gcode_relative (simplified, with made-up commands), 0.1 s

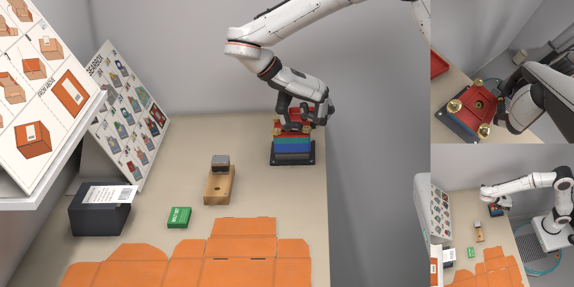R 434 -202 886, -4 -2 -100, -99 -16 4, 6, tips 24 46 154, 25 85 156, 9 63 94, -14 58 84, -30 58 76. Base. Camera 423 1433 1677, 13 -89 -44, -99 -11 -9

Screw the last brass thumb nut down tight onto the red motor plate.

G91 G1 X1.3 Y0.5 Z0.0 A-0.1 B0.2 C-12.3 S0.0
M100 (index) -0.1 -1.7 -0.8
M100 (little) -0.7 -0.2 -1.4
